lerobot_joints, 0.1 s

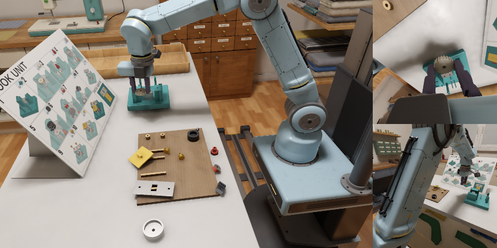R joints 12 24 6 85 -26 84 -105, 574 -76 108, 0 1 -100, 96 -27 0, 34. Torso joints 326. Camera 533 727 542, -8 -81 -59, -99 12 -3
{"j1.pos": 12.4, "j2.pos": 24.3, "j3.pos": 5.8, "j4.pos": 85.2, "j5.pos": -26.3, "j6.pos": 83.7, "j7.pos": -104.8, "grip.pos": 47, "t1.pos": 326.0}

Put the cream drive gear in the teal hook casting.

{"j1.pos": 17.0, "j2.pos": 24.6, "j3.pos": 4.4, "j4.pos": 84.4, "j5.pos": -26.5, "j6.pos": 84.2, "j7.pos": -108.9, "grip.pos": 42, "t1.pos": 326.1}
